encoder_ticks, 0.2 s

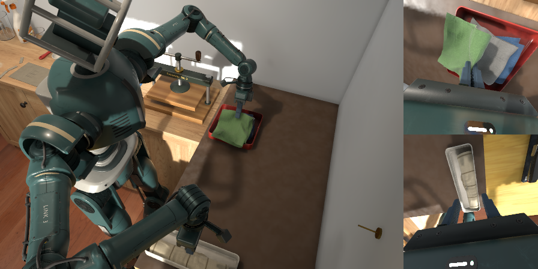R joints 97 58 -99 116 -87 85 58, 406 -235 220, -1 1 -100, 1 -100 -1, 50. L joints 81 81 -105 100 105 -62 13, 379 388 100, 0 -33 -94, -4 94 -33, 4. Torso joints 497. Base. Camera 529 -540 1017, -21 63 -75, 95 33 1
3149,2704,924,3367,1053,3020,2703,50,2971,2972,854,3184,3244,1345,2194,4,497,0,0,2048

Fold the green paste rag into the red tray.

3149,2704,924,3367,1053,3020,2703,50,2942,2975,857,3114,3323,1352,2085,5,497,0,0,2048
